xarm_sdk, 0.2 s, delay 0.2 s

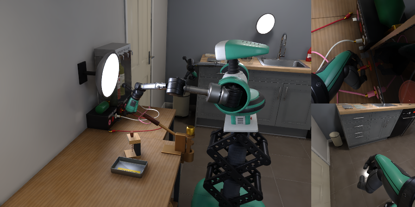R 433 -567 121, 48 -22 -85, -58 -80 -12, 12, tips 17 28 106, 17 66 108, 7 43 74, -10 40 66, -21 39 59. L 735 82 36, 59 -45 -67, 9 -79 61, 0, tips 17 -38 105, 18 -59 108, 7 -45 63, -10 -43 55, -22 -42 50. Base. Camera 58 1524 720, 28 -89 -37, -95 -31 2
right.set_servo_cartesian([433.2, -567.2, 120.8, -171.9, -31.2, -40.2])
right.set_gripper_position(103)
right.move_thumb(17.1, 28.0, 106.2)
right.move_index(17.5, 66.1, 107.5)
right.move_middle(6.5, 43.2, 74.5)
right.move_ring(-9.9, 39.9, 66.1)
right.move_little(-21.2, 39.5, 59.0)
left.set_servo_cartesian([734.7, 81.6, 36.4, 137.9, -25.2, 27.9])
left.set_gripper_position(0)
left.move_thumb(16.6, -37.6, 105.2)
left.move_index(18.1, -59.4, 108.3)
left.move_middle(6.6, -44.9, 62.7)
left.move_ring(-9.9, -42.9, 55.4)
left.move_little(-21.9, -41.7, 50.3)
base.move(0.0, 0.0, 0.0)

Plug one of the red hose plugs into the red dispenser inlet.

right.set_servo_cartesian([434.2, -566.8, 120.3, -172.0, -31.2, -40.2])
right.set_gripper_position(106)
right.move_thumb(17.0, 28.0, 106.2)
right.move_index(17.1, 66.1, 107.4)
right.move_middle(6.5, 43.2, 75.0)
right.move_little(-20.9, 39.5, 59.2)
left.set_servo_cartesian([753.3, 83.0, 41.4, 138.4, -23.7, 30.9])
left.set_gripper_position(2)
left.move_thumb(22.4, -64.3, 83.6)
left.move_index(25.3, -30.0, 84.1)
left.move_middle(6.6, -45.3, 62.3)
left.move_ring(-10.1, -42.8, 55.2)
left.move_little(-22.0, -42.2, 49.5)
base.move(-0.2, 0.0, 0.0)
